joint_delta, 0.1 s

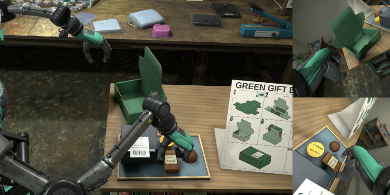R joints 59 34 -34 88 30 -95 32, 615 -268 881, -18 -10 -98, 97 -20 -16, 37, tips 15 11 124, 15 82 125, 6 44 74, -10 40 66, -22 39 59. L joints 67 78 -49 134 62 -66 42, 476 215 971, 13 -3 -99, -96 25 -13, 40, tips 15 -19 124, 21 -74 125, 4 -74 125, -12 -74 121, -28 -76 109. Torso joints 204. Base. Camera 288 -811 1639, 28 72 -64, 94 -32 6

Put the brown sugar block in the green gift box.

R484499496499492516507501t500500500i500500500m500500500r500500499l500500500 L500500500500500500500501t500500500i500500500m499500500r500501500l500501500 B500500500
